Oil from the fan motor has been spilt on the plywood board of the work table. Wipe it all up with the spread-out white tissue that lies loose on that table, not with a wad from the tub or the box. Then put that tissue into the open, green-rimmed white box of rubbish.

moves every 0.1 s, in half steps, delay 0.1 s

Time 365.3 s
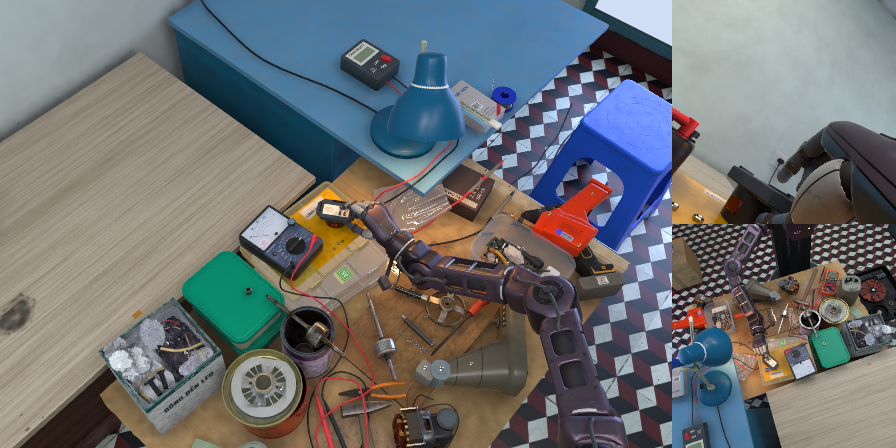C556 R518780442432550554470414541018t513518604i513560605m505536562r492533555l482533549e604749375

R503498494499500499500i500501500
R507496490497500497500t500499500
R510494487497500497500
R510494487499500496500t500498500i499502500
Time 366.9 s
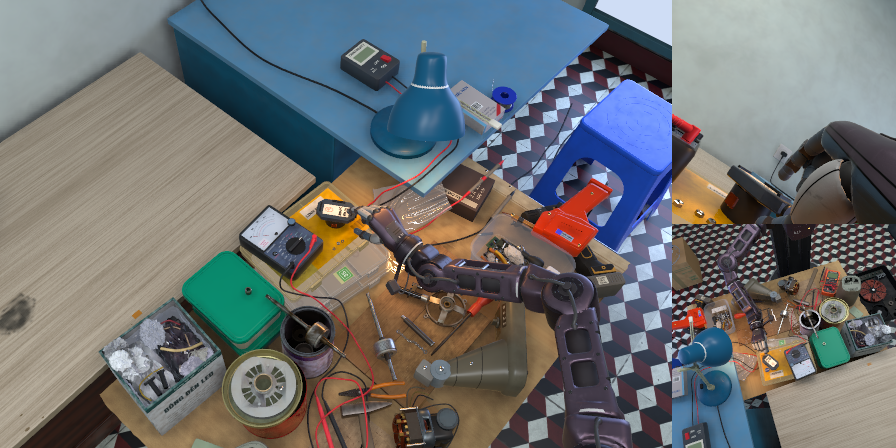C556 R521779438435555552466417545022t512516604i513563605m505536562r492533556l482533550e610746375

R500466497e499464501
R500456497e503462500
R499448499e503456500
R501450499e503456500
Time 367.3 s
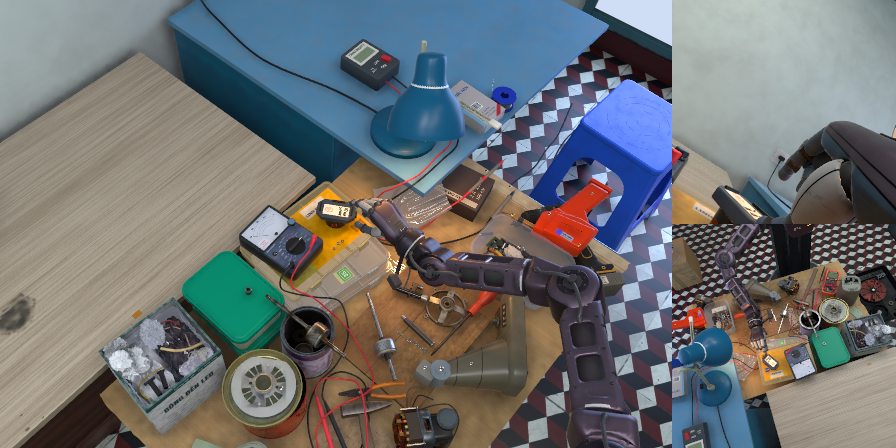C556 R521771438435555552467417545022t512516604i513563605m505536562r492533556l482533550e610740375

R501454499e503456500
R501462499e501464499
R500458497e500460500
R500456497e500458500
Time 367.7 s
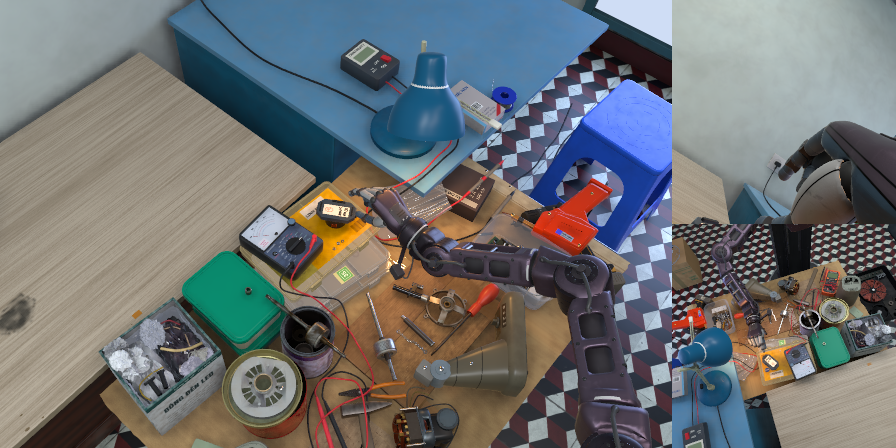C556 R522763438435555552466417545022t512516604i513563605m505536562r492533556l482533550e611731375

R500456497e500458500
R500458497e500458500
R499456499e500460500
R499456499e500460500
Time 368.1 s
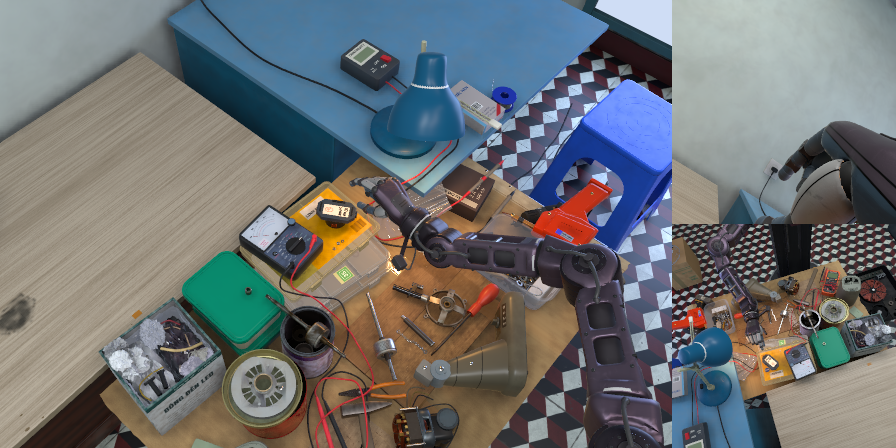C556 R521754438435555552467417545022t512516604i513563605m505536562r492533556l482533550e611722375

R500460497e501462499
R500456497e500458500
R500458497e500458500
R500460497e500460500
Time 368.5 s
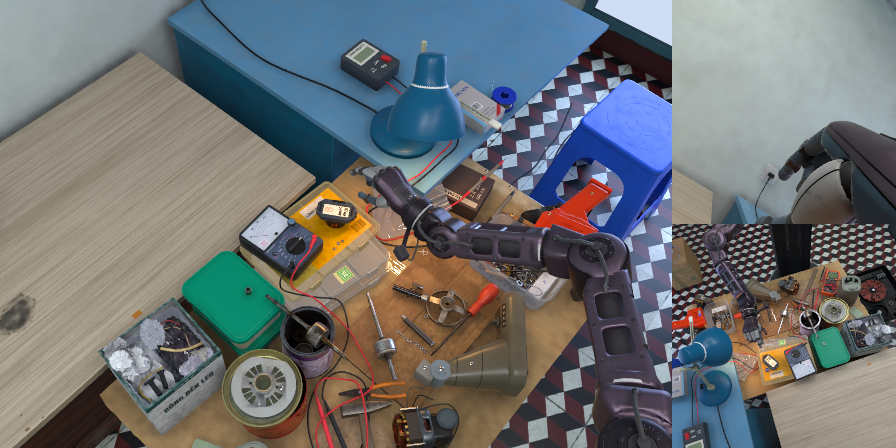C556 R521746438435555552467417545022t512516604i513563605m505536562r492533556l482533550e611714375

R500460497e501462499
R500456497e500458500
R500454497e500458500
R500456497e500458500
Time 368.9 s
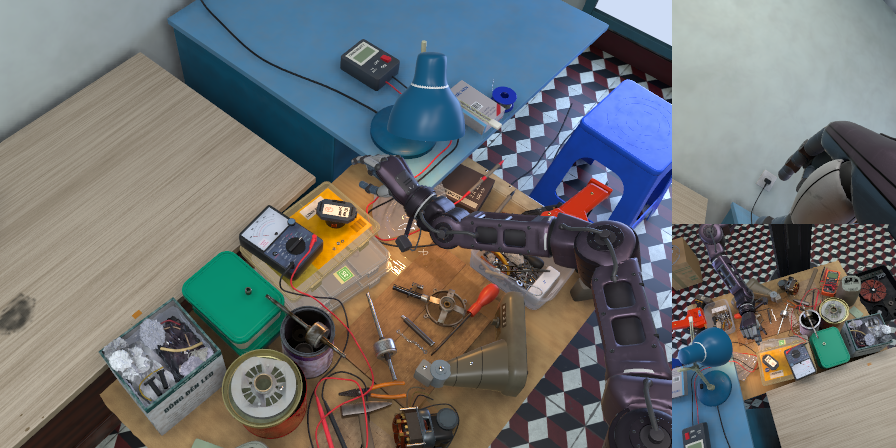C556 R521738438435555552467417545022t512516604i513563605m505536562r492533556l482533550e611706375

R500456497e500458500
R500458497e500458500
R500466497e497464500
R500480497e496474499
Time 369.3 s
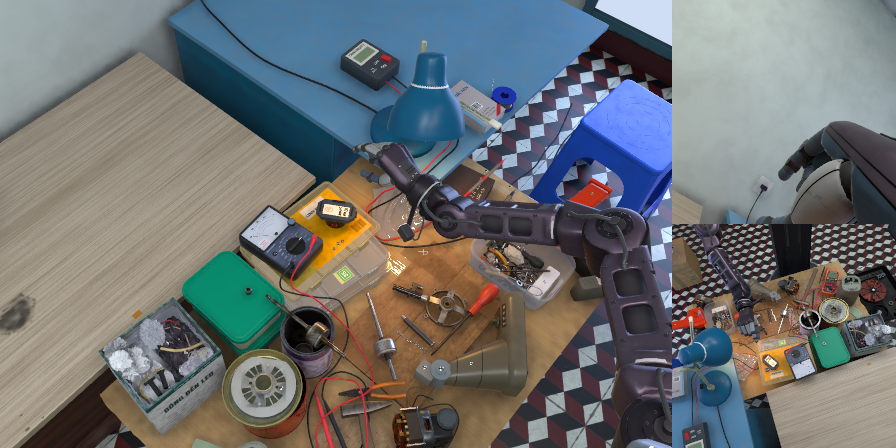C556 R522729438435555552467417545022t512516604i513563605m505536562r492533556l482533550e611697375

Re499488499
hold
hold
hold
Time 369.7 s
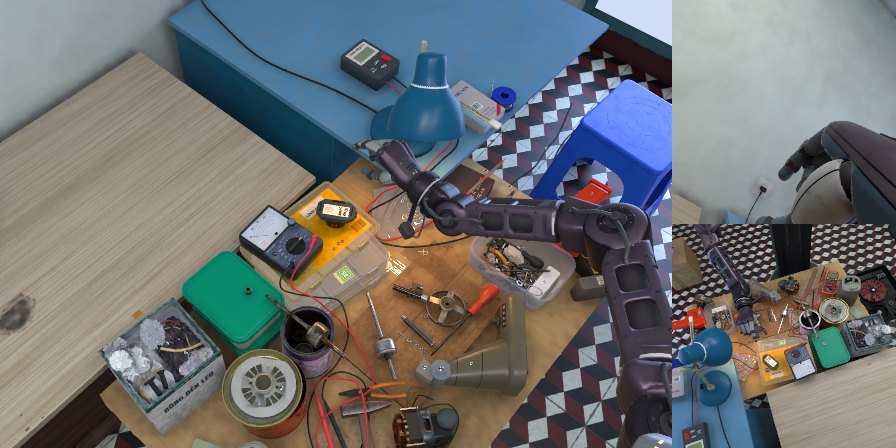C556 R522728438435555552466417545022t512516604i513563605m505536562r492533556l482533550e610694375

hold
R498494476499498496500t500498500i500502500
R498490453497496492500t500494500i500505500
R501486436497494489500t500495500i500505500
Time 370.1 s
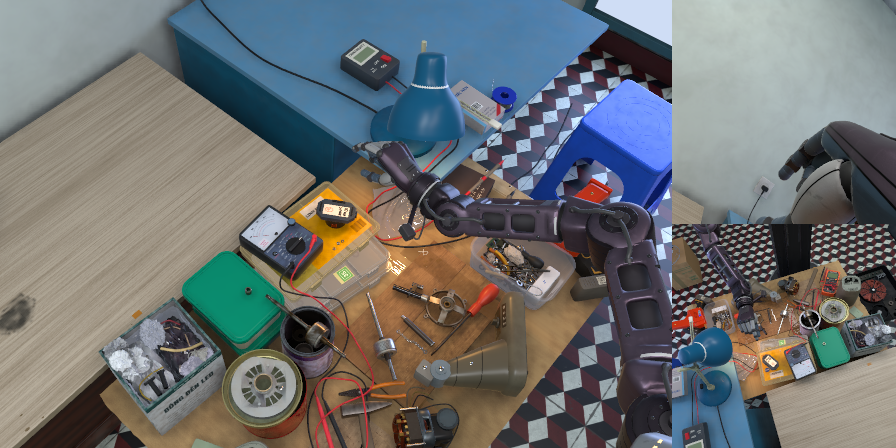C556 R521728435435556551465418545023t512515604i513564605m505536562r492533556l482533550e611694375

R501486425497492489500t500495500i500505500
R500486422496492487500t500495500i500504500
R499486421496490487500t500495500i500505500
R499486421496490487500t500495500i500505500
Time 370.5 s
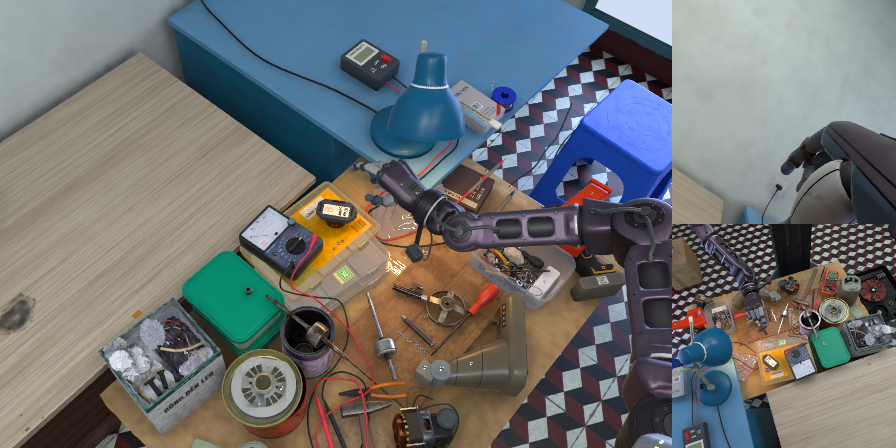C556 R521726421438563547456423546033t512508604i513570605m505536562r492533556l482533550e618690374

R499486421496490487500t500495500i500505500
R499486421496492487500t500495500i500505500e517480497
R499488421496492487500t501495500i500505500e513476498
R499488424496492487500t501494500i500505500
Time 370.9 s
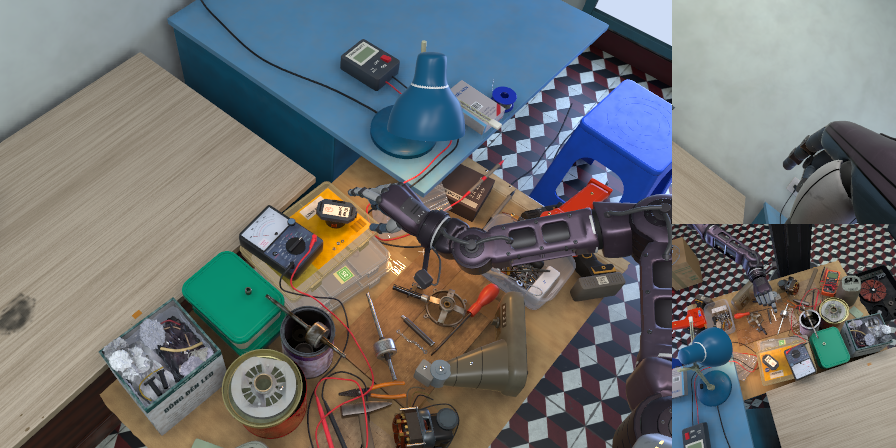C556 R522723405441570541447428545042t512502605i513577605m505536562r492533556l482533550e622686374

R499488424494490486500t500494500i500505500
R498486422494490486500t500495500i500505500
R499486421496490487500t500495499i500505499
R498488422496492487500t500496499i500504499
